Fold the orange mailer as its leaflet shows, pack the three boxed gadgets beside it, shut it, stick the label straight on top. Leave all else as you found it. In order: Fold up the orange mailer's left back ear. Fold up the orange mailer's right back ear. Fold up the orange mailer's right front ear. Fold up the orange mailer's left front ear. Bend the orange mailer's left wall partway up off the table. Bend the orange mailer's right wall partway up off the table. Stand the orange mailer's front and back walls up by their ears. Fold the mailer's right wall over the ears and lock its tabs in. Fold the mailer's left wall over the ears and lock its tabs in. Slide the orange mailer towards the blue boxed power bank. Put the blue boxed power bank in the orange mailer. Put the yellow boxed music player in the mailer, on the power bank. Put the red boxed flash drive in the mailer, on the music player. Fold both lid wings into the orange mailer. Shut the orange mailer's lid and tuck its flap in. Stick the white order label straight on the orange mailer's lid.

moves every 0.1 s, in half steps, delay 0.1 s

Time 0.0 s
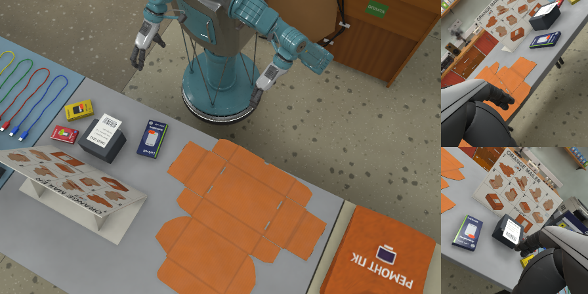C567 R433774451500600500435500424096t515488623i521606624m504606625e393732517 L529795427500600500565500576096t515512623i521394624m504394625e582804468

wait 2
R500502500 L500502500
Re500496500 Le501496509
Re501490503 Le502492513
Re501488503 Le503490516
Re501488503 Le502492520
R499502497e501486503 Le501490522
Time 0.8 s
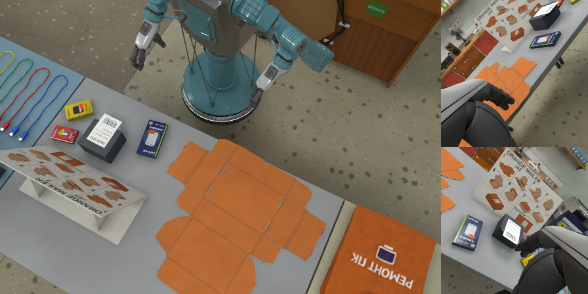C567 R433775451500600500435500424096t515488623i521606624m504606625e393730518 L529795427500600500565500576096t515512623i521394624m504394625e582802472

Re501482503 Le501486523
Re501482504 L500502500e501486528
R500502500e503480505 Le502482530
Re503478505 Le502480530
Re503478503 Le500480530
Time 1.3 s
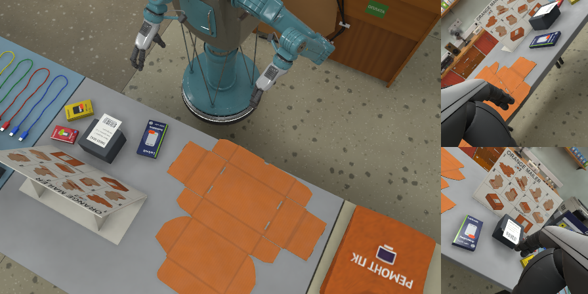C567 R433775451500600500435500424096t515488623i521606624m504606625e394725519 L529795427500600500565500576096t515512623i521394624m504394625e583797479

Re503478503 Le500480532
Re505476504 Le500478532
Re505476504 Le500476530
Re505478504 Le499476529
Re505478504 Le499476529
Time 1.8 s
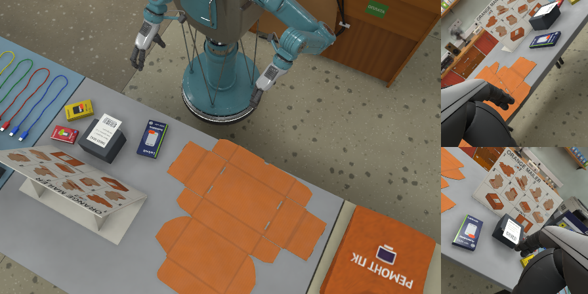C567 R433775451500600500435500424096t515488623i521606624m504606625e395718520 L529795427500600500565500576096t515512623i521394624m504394625e583791487

Re506478502 Le497474527
R500500500e506478502 Le497474527
Re506478502 Le497474527
Re506480502 Le498474525
Re506480502 Le497474522
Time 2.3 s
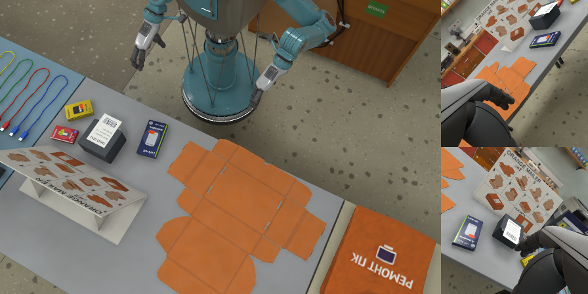C567 R433775451500600500435500424096t515488623i521606624m504606625e397713520 L529795427500600500565500576096t515512623i521394624m504394625e583784493

R500500500e506480502 Le497474522
Re506482502 Le495476520
R499498502e504488501 L499498502e497482516
Re502490501 Le499486510
Re502492501 L500498500e497488508
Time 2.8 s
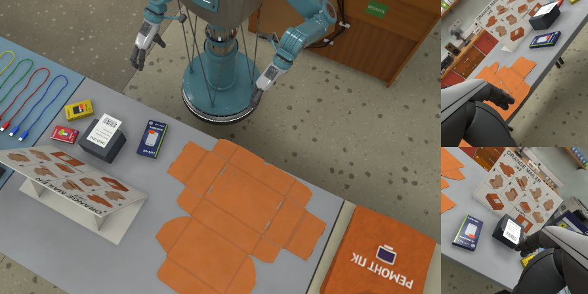C567 R433775451500600500435500424096t515488623i521606624m504606625e398709521 L529795427500600500565500576096t515512623i521394624m504394625e582778498

Le498492506
hold
hold
hold
hold
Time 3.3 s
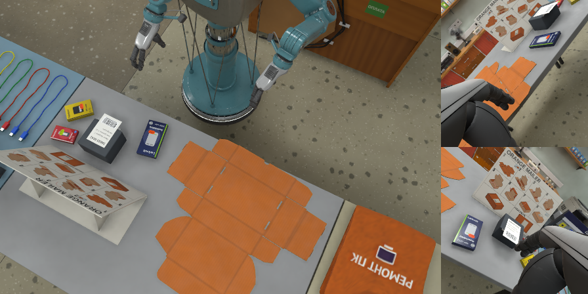C567 R433775451500600500435500424096t515488623i521606624m504606625e398708521 L529795427500600500565500576096t515512623i521394624m504394625e581777499

hold
R502500501501500498500
R508504503501502492500
R520510505502506482500e497500501
R531514508502512469500e495502503
R542516512503518459500e490506505
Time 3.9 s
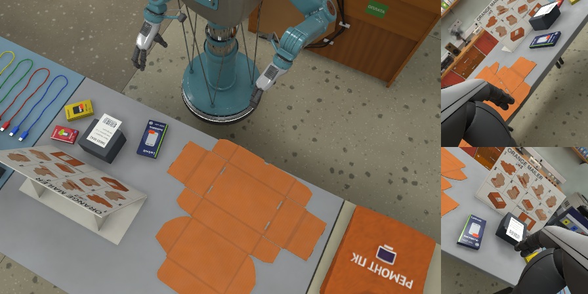C567 R437776452513599501433509427096t515488623i521606624m504606625e397708521 L529795427500600500565500576096t515512623i521394624m504394625e581777499

R554516516505524447500e485510508
R566512518509530436500e480516510
R574500519513538424500e477520511
R580486514516546415500e477516513
R582468509521554408500e476516515
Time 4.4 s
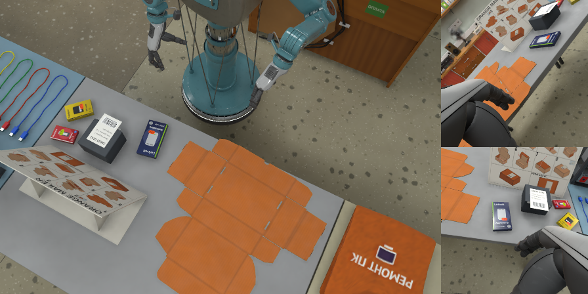C567 R458777456569573495435558452096t515488623i521606624m504606625e392712524 L529795427500600500565500576096t515512623i521394624m504394625e581777499

R573452502529562402500e473526516
R561434489535570396500e470526521
R540422476544578390500e469528523
R515412463552582385500e471532522
R483412450559584381500e470534526
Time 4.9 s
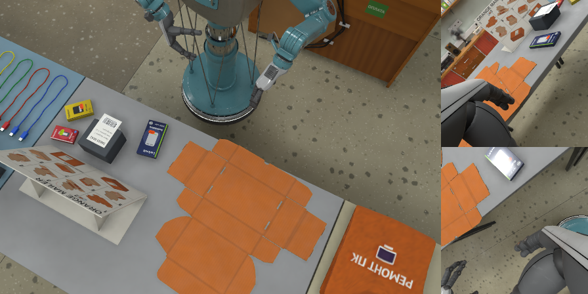C567 R472756450585498448506600506096t515488623i521606624m504606625e385719529 L529795427500600500565500576096t515512623i521394624m504394625e581777499

R450422441564584380500e469534530
R419438439569584378500
R393462441571584376500
R376490449571584376500
R365518461571582376500
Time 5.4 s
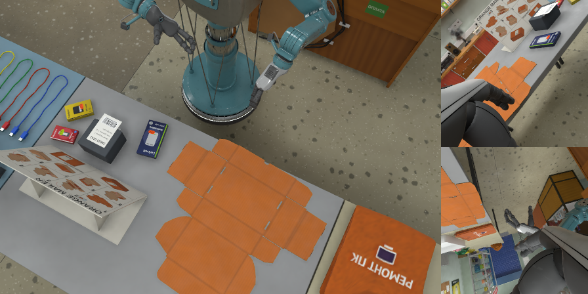C567 R446742433505494400597523503096t515488623i521606624m504606625e378727537 L529795427500600500565500576096t515512623i521394624m504394625e581777499

R362544478568580380500
R365568499564580385500
R376582517560580392500e482528534
R391592535557578401500e486522529
R409594549552576410500e486520529
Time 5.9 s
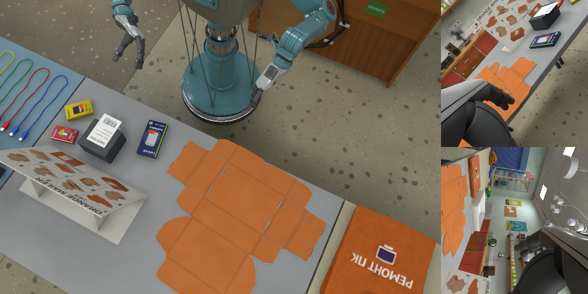C567 R413760434469561427560453435096t515488623i521606624m504606625e373734546 L529795427500600500565500576096t515512623i521394624m504394625e581777499

R427594560548572421500e487518527
R444586565545566431500e489516526
R458576568541560440500e492514523
R469566566538554451500e493510521
R479554561532546462500e495508515
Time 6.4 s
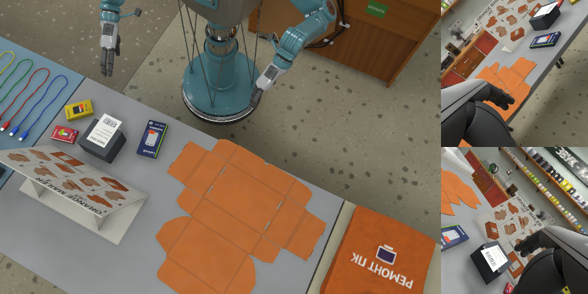C567 R397785453494597475479474406096t515488623i521606624m504606625e370739553 L529795427500600500565500576096t515512623i521394624m504394625e581777499

R486542552525538470500e496508513
R493530540520528477500
R495518528515520486500
R497510514508510494500
R499504504
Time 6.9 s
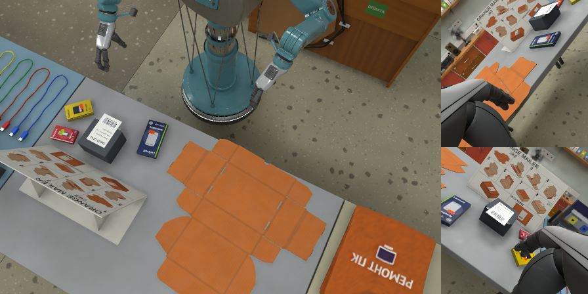C567 R395794465512599493450500413096t515488623i521606624m504606625e369740555 L529795427500600500565500576096t515512623i521394624m504394625e581777499

R500500500500500500500
R500500500
hold
hold
B502505501
B504512502
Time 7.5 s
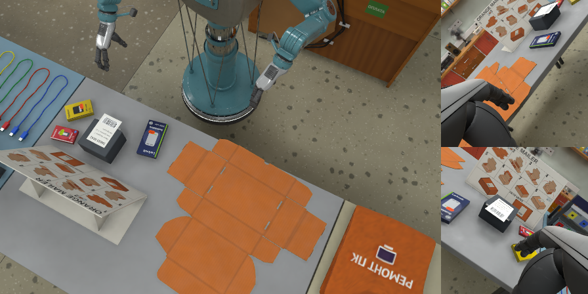C567 R396794464512599493450500414096t515488623i521606624m504606625e369741555 L530795427500600500565500576096t515512623i521394624m504394625e582777498

B506520503
B508527504
B511534504
B513540505
B515545507
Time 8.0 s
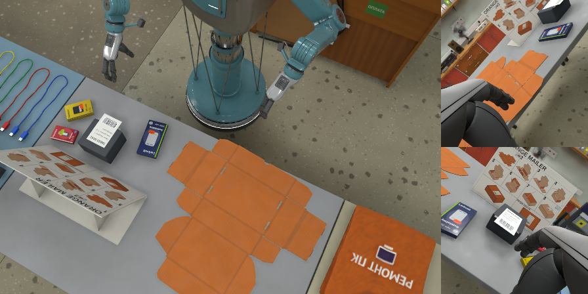C567 R406794449512599493451500413096t515488623i521606624m504606625e378741539 L541795413500600500563500577096t515512623i521394624m504394625e592777485

B516550508
B517555508
B519559508
B520562508
B520564509
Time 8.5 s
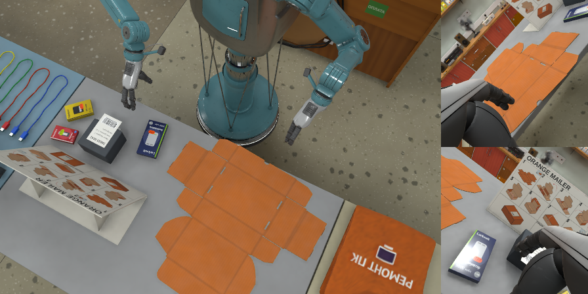C567 R429794415512599494454500411096t515488623i521606624m504606625e396741508 L565795384500600500561500580096t515512623i521394624m504394625e611777461

B521566510
B521567510
B521567509
B521565509
B520563509
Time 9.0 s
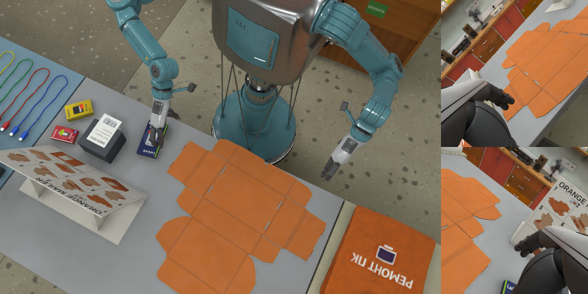C567 R453794384512599494457500410096t515488623i521606624m504606625e419741472 L590795357500600500558500581096t515512623i521394624m504394625e636777433

B519561509
B518558508
B517553508
B515548507
B514543506
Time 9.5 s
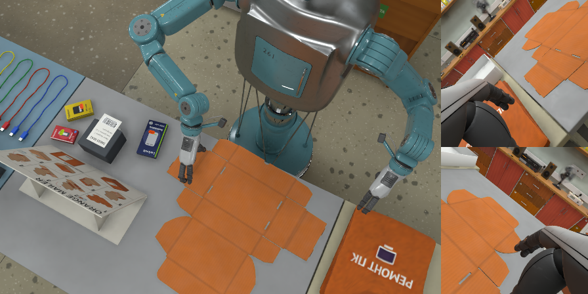C567 R476794355512599495460500408096t515488623i521606624m504606625e439741442 L614795333500600500555500583096t515512623i521394624m504394625e657777410

B512537505
B510531505
B508524504
B505517502
B503509501
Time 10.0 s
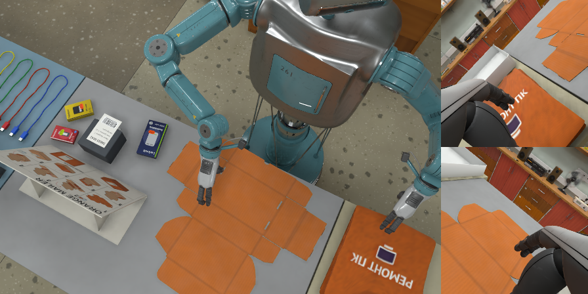C567 R489794340513599495461500408096t515488623i521606624m504606625e450741427 L626795320500600500554500584096t515512623i521394624m504394625e668777399

hold
hold
hold
hold
hold
